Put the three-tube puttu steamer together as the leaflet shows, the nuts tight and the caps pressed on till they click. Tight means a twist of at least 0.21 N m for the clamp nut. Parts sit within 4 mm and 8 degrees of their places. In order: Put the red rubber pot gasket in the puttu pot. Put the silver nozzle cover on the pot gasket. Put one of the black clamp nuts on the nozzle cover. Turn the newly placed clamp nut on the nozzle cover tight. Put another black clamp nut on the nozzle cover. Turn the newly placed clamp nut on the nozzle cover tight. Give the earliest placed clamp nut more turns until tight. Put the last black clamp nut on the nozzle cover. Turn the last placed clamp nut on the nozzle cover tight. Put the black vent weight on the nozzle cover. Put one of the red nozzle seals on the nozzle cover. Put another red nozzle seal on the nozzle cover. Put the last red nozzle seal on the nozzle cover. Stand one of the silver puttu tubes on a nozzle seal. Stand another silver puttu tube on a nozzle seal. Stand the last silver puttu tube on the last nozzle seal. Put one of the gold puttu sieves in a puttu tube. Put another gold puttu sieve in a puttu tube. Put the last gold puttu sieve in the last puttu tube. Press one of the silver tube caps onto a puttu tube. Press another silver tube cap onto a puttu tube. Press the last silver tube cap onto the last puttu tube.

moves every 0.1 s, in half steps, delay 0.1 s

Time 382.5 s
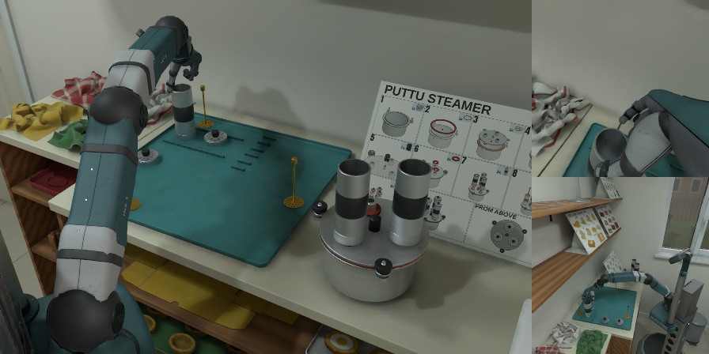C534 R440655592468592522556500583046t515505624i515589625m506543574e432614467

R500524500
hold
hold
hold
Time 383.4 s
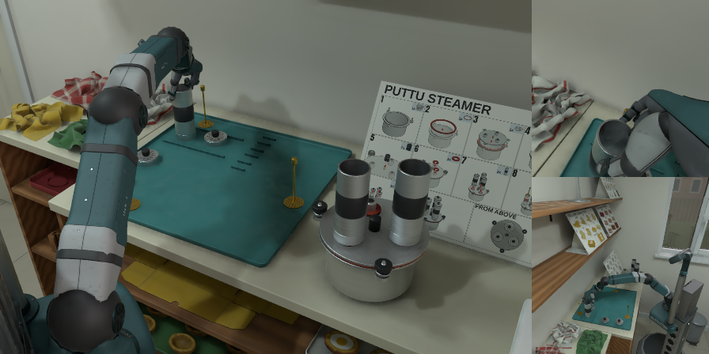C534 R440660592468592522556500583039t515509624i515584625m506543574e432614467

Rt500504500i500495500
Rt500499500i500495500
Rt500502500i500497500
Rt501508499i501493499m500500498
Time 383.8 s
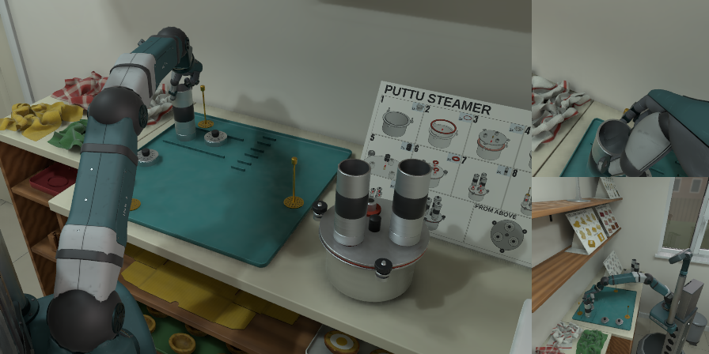C534 R440660592468592522556500583034t515512624i515580626m506543574e432614467

Rt501514499i501489499m500500497
R499486498t501514499i501488498m500500497
R500464497t501515499i501486498m500500497
R511444485500502500500m500500497
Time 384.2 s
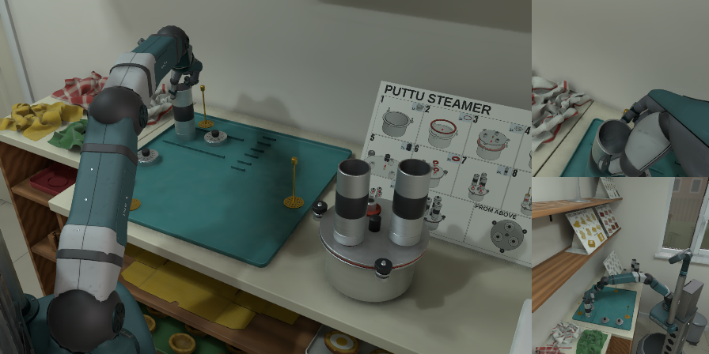C534 R439659592468592521556500583032t515513624i515578625m506544571e432614467

R534438462500506500500m500500497
R552442438500510500500t501514498m500500497
R565452422500512500500
R571460417500514500500m500500497
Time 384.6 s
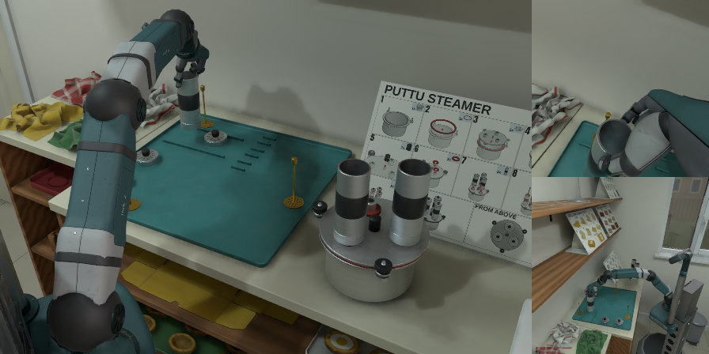C534 R447647583469592523560500580032t515513625i515578625m506544567e433607461

R575464416500514500500
R575466416499514498500
R574466414499516498500m500501498
R575464413498516501500
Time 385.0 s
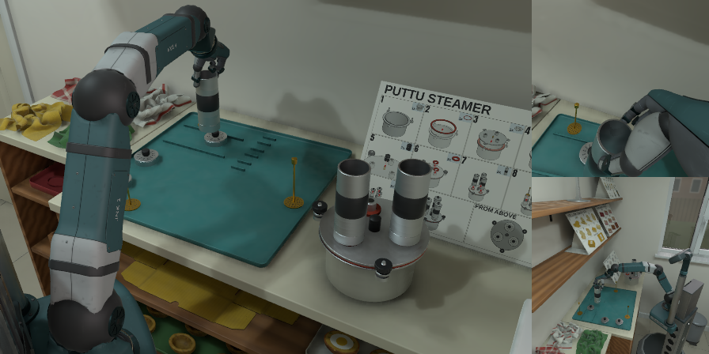C534 R462640566472592527568499573032t515513624i515578625m506544565e435596445

R575464413498518501500
R576466414499518498500
R576470414499518498500
R576472414497518500500
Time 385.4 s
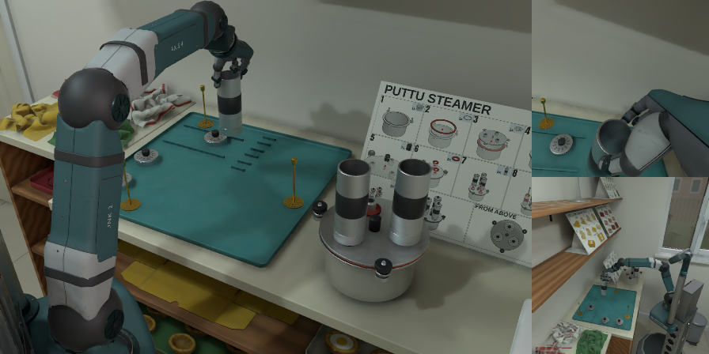C534 R475634550475592530576499565033t515513624i515578625m506545563e435590431

R578474413497520500500
R578474413500520500500
R578476410500522500500
R578480410497522500500
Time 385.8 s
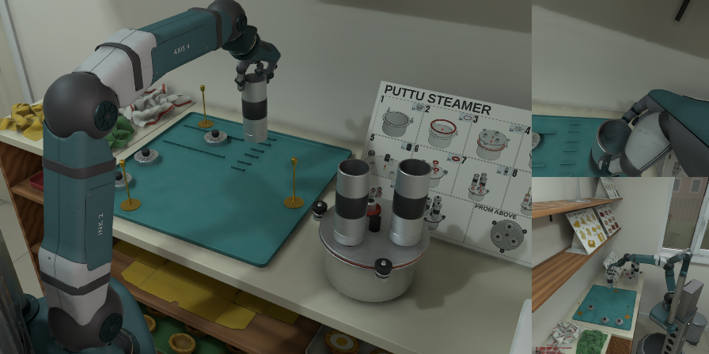C534 R492628531480592534585500552033t515513624i515578625m506545563e434587421

R580484409497522500500
R580484409499524498500
R580486409500524500500
R580490409500524500500
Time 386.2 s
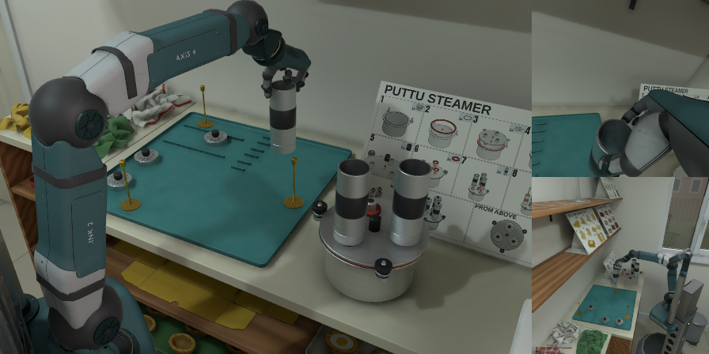C534 R506625515485592536592500539033t515513624i515578625m506545563e432586414

R581490407499524498500
R581492407499524498500
R581492407498526501500
R581494407498526501500
